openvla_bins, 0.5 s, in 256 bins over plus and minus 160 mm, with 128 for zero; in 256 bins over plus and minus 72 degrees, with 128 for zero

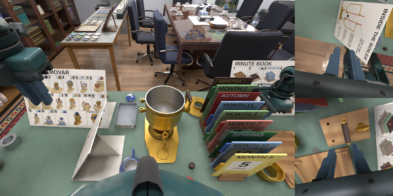R 492 72 589, 0 71 70, 2 -70 71, 32. L -257 3 325, 0 70 71, 100 0 0, 16. Base. Head 0 45. Camera 611, 0 -71 -70

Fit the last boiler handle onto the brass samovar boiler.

119 129 136 128 128 128 74 128 128 128 128 128 128 37 128 128 128 128 128
